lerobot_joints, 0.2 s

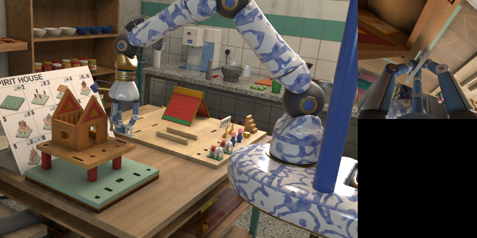R joints -31 36 -13 88 12 56 103, 538 200 151, 0 4 -100, 0 -100 -4, 2, tips 0 -10 147, 8 5 146, -7 4 147. Torso joints 592. Base. Camera -197 1079 555, 49 -81 -30, -84 -54 8
{"j1.pos": -30.6, "j2.pos": 36.5, "j3.pos": -13.0, "j4.pos": 88.4, "j5.pos": 12.1, "j6.pos": 55.8, "j7.pos": 103.2, "grip.pos": 2, "thumb_x.pos": 0.0, "thumb_y.pos": -9.8, "thumb_z.pos": 146.9, "index_x.pos": 8.4, "index_y.pos": 5.3, "index_z.pos": 146.3, "middle_x.pos": -6.6, "middle_y.pos": 4.4, "middle_z.pos": 146.7, "t1.pos": 592.2, "forward.pos": 0.0, "left.pos": 0.0, "turn_left.pos": 0.0}

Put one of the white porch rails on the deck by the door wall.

{"j1.pos": -29.9, "j2.pos": 36.4, "j3.pos": -12.6, "j4.pos": 89.2, "j5.pos": 12.8, "j6.pos": 54.8, "j7.pos": 102.4, "grip.pos": 0, "thumb_x.pos": 0.0, "thumb_y.pos": 0.0, "thumb_z.pos": 142.1, "index_x.pos": -1.4, "index_y.pos": -1.6, "index_z.pos": 140.2, "middle_x.pos": 4.2, "middle_y.pos": -3.4, "middle_z.pos": 139.7, "t1.pos": 592.2, "forward.pos": 0.0, "left.pos": 0.0, "turn_left.pos": 0.0}
